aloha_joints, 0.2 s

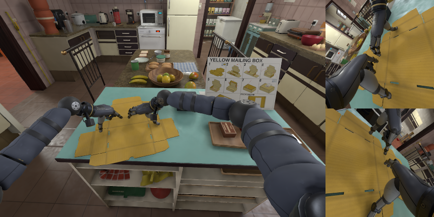R joints 75 32 -88 74 87 -39 -20, 662 -95 3, 13 1 -99, 55 83 8, 96, tips 15 -36 106, 21 130 107, 4 130 108, -13 131 104, -30 124 84. L joints 64 24 -60 68 77 -58 -33, 670 69 36, 13 -3 -99, -45 89 -9, 72, tips 16 12 123, 16 -106 124, 6 -45 77, -10 -41 70, -22 -39 64. Torso joints 654. Base. Head -19 40. Camera 130 -27 536, 73 -25 -64, -32 -95 0
[1.120, 0.416, -1.041, 1.191, 1.344, -1.014, -0.571, 0.75, 0.016, 0.012, 0.123, 0.016, -0.106, 0.124, 0.006, -0.045, 0.077, -0.010, -0.041, 0.070, -0.022, -0.039, 0.064, 1.317, 0.558, -1.540, 1.286, 1.514, -0.685, -0.341, 1.00, 0.015, -0.036, 0.106, 0.021, 0.130, 0.107, 0.004, 0.130, 0.108, -0.013, 0.131, 0.104, -0.030, 0.124, 0.084, 0.654, 0.000, 0.000, 0.000, -0.326, 0.696]

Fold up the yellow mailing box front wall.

[1.114, 0.428, -1.050, 1.239, 1.306, -1.006, -0.498, 0.66, 0.015, 0.000, 0.125, 0.015, -0.100, 0.126, 0.006, -0.044, 0.074, -0.010, -0.040, 0.066, -0.021, -0.039, 0.060, 1.309, 0.555, -1.541, 1.279, 1.512, -0.678, -0.345, 1.00, 0.015, -0.033, 0.108, 0.021, 0.130, 0.107, 0.004, 0.130, 0.108, -0.013, 0.131, 0.104, -0.031, 0.125, 0.084, 0.654, 0.000, 0.000, 0.000, -0.326, 0.696]
